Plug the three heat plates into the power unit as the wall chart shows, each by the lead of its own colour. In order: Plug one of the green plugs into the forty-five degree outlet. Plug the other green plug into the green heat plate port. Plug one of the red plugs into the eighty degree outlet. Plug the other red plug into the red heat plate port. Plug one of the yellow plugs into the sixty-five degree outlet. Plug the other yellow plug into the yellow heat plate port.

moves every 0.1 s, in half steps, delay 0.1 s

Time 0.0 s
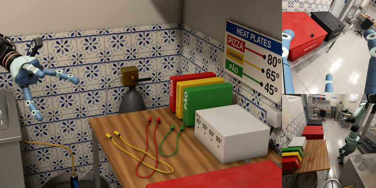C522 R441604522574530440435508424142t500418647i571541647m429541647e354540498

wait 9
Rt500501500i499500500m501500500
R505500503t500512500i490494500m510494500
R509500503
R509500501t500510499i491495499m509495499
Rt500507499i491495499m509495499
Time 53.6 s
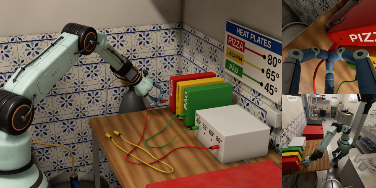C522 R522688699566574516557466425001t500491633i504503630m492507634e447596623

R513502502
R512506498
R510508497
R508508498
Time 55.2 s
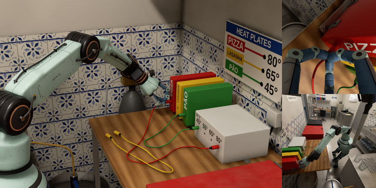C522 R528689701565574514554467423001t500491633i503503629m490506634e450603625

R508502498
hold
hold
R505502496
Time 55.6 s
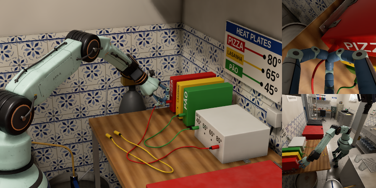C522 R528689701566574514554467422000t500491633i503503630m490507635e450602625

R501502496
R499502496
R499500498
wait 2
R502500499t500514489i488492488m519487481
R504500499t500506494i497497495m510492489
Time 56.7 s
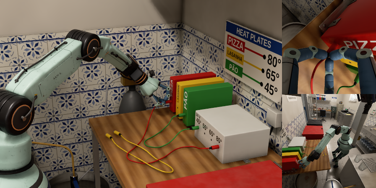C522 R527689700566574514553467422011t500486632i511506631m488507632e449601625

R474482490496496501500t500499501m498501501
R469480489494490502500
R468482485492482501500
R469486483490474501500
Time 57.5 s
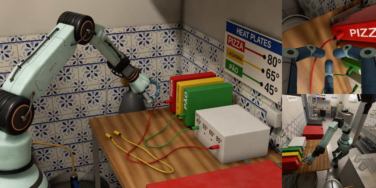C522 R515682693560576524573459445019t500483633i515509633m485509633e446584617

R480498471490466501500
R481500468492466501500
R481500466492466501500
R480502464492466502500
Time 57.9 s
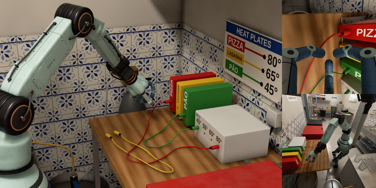C522 R511682687553578534585457469019t500483633i515509633m485509633e446575610

R480502464494466502500
R480502464494464502500
R480502462494464502500
R480502462497466503500
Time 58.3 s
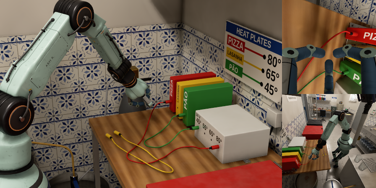C522 R506682680541580543590457495019t500483633i515509633m485509633e447569603

R477502461497466503500
R477504461497464503500
R478504459497464503500
R478504459499466503500
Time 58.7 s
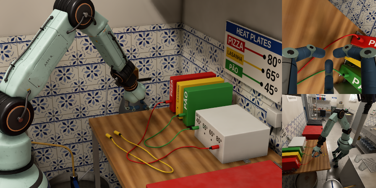C522 R501682672527582551589458520019t500483633i515509633m485509633e448565596

R477504459499464504500
R477504461499464504500
R479504461499466504500
R479506461500466506500
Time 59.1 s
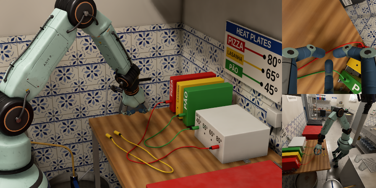C522 R496683663511582556581460543019t500483633i515509633m485509633e450563590

R479510461500464506500
R478512463500464506500
R478514465501466508500
R480518464502466508500
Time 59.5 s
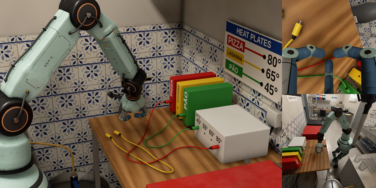C522 R490685655492582556568463563019t500483633i515509633m485509633e454563586

R481520466503464510500
R480520469503466510500
R482520470503470510500
R483520474501474508500
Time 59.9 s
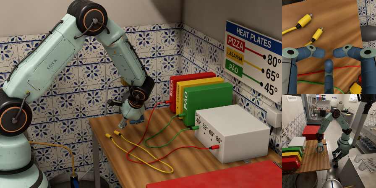C522 R485689647472580554553466578018t500483633i515509633m485509633e460568585

R484520478501482508500
R486518481500488506500
R493510490499494504500
R499502496
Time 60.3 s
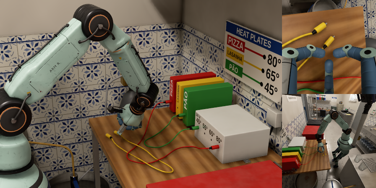C522 R482692642462578550544468584018t500483633i515509633m485509633e464572585

hold
R500500500
hold
R495506506500498500500
R489512512500492500500
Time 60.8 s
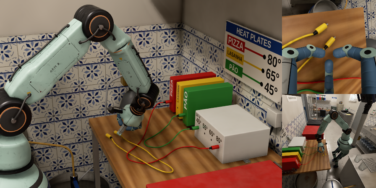C522 R482693642461577550544468584018t500483633i515509633m485509633e464572585

R485520519500488500500
R484524522500486500500
R486522517500488500500
R490520509
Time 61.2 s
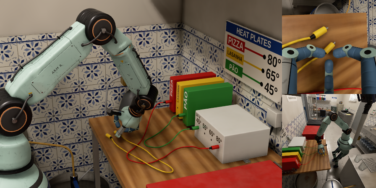C522 R478697646457577546536469588018t500483633i515509633m485509633e465576589

R495518504500498500500
R498516501
R500512500
R500508500
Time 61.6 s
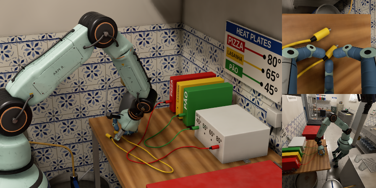C522 R477700647456577545535469588018t500483633i515509633m485509633e467579591

Rt500505500i495497500m504497500
R501508502t500505500
R501508502t500505500m504496500
Rt500499500i499499499m500499499
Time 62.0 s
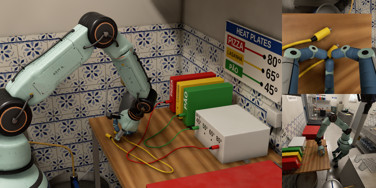C522 R478701647456578545535469588011t500488633i512507633m489508633e467579591

Rt500503498i495497497m504496496
hold
hold
Ri497498499m503497498
hold
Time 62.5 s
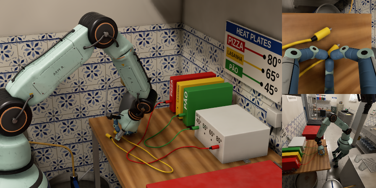C522 R478701647456578545535469588008t500489632i510506631m490507632e467579591

R499502503
R499498503
R500494500
R500488500t500503497m504497497
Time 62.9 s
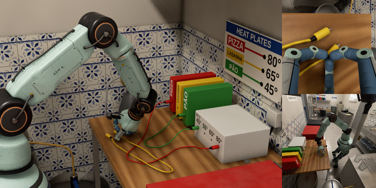C522 R478701647456578545535469588007t500488632i509505630m490507632e467579591

R500480500t500504497i495498497m506496496
R500468500t500505497i495497497
R500456500i495497497m507495495
R500462500t500505497
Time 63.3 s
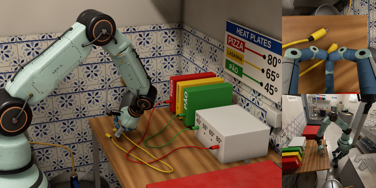C522 R478696647456578545535469588003t500489632i506503629m491507631e465576590

R500482500t500504498i499499500m505495497
Rt500506497i497498499m507494495
Rt500507496i496498498m508493494
Rt500505497i498499499m506495496
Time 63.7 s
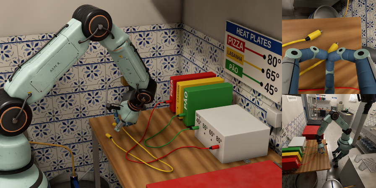C522 R478691647456578545535469588002t500489632i505503629m491507632e463573588

R503496497497502499500t500507496i496498498m508493494
R512490492494508495500t500508495i495497496m510492492
R519484488491516492500i494497496
R524480484487524492500
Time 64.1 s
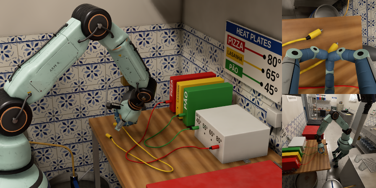C522 R479690646458579545537470588002t500490633i505503629m491507633e462571588

R528478483484528490500
R530478482484530488500
R534480481486532488500
R533484479486532490500
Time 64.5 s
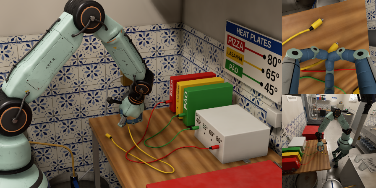C522 R485686643473586543552476582002t500490633i505503629m491507633e457565584

R535488478489534491500
R536490480491534490500
R535494478491532490500
R535496478493532492500
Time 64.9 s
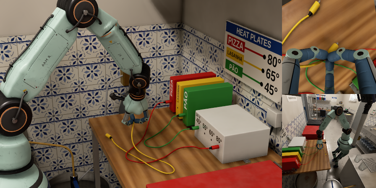C522 R494683638490591540570478568002t500490633i504503629m491507633e453560581

R536498476493534492500
R538500475493536492500
R537500478497536490500
R538500475499536490500
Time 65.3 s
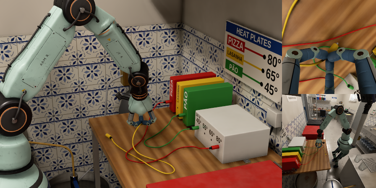C522 R502683633506593535583476550002t500490633i504503629m491507633e451558579

R538500475499534492500
R536500476499534492500
R536500476501534491500
R538500475503534491500
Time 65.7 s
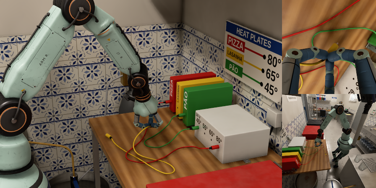C522 R511683627521593531592471526002t500490633i504503629m491507633e451558578

R538500473505534490500
R538500473507534489500
R538500473507534489500
R538500473509532489500
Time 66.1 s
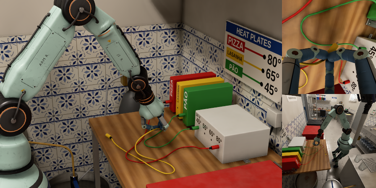C522 R520682622535589528593463500002t500490633i504503629m491507633e452558577

R538500473510534491500
R538502473512534490500
R540504473513532489500
R538504473515530489500
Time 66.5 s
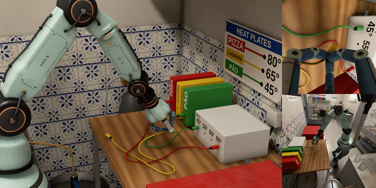C522 R529682616548584524587458474002t500490633i504503629m491507633e454559576

R538506473518530490500
R537508471518530490500
R538510473518528490500
R539512477520528490500
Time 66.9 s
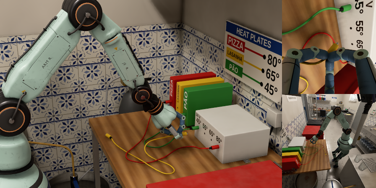C522 R538683610559578522575457450002t500490633i504503629m491507633e458562575

R541514483520526491500
R539514492520522491500
R537514499516516491500
R533512504510508493500
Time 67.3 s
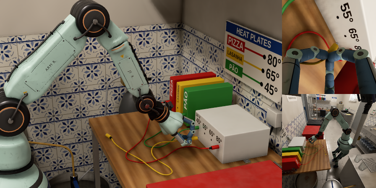C522 R547686606568570521561462430002t500490633i504503629m491507633e463567576

R525508505505504496500
hold
R503500501
R500500500499500498500
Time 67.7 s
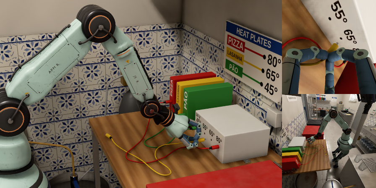C522 R552688607571567521556463426002t500490633i504503629m491507633e467571576

hold
hold
R508498504501500502500t500510493i492495494m513491490
R514498506t500511493i491495493m513490489
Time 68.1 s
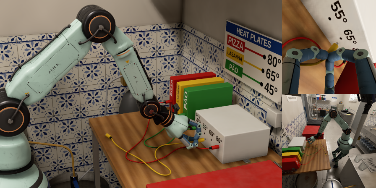C522 R552688607572567521556463426002t500490633i504503629m491507633e467571577

R514500506499500504500t500511492m514490488
R514500504i491494493
R511502501
R512506498
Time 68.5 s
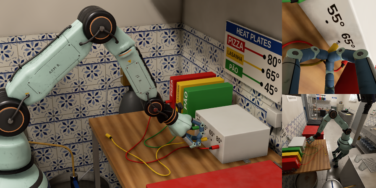C522 R555688608570568521557464426001t500490633i504503629m491507633e468572577

R511508496
R510508497
R508504499
R507502502
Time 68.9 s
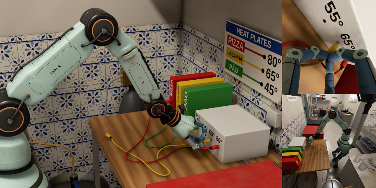C522 R557689608570568521557464426001t500490633i504503629m491507633e469573577

R509500503t500513491i489493491m516489486
R510498505t500514489i488492489m517488484
R514498506t500515488i486492487m519487482
R521498508
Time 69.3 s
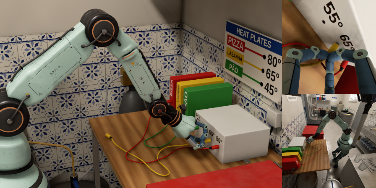C522 R558689608570569521557464426001t500490633i504503629m491507633e469574577

R526498509
R523498507i487492489
R523500507
R521500506
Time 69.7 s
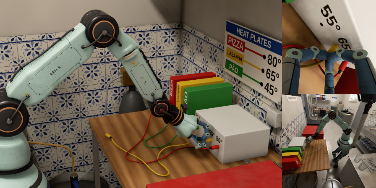C522 R560689609569569521557464426001t500490632i503502628m491506633e470575577

R514500504
R507500502
R505500503
hold
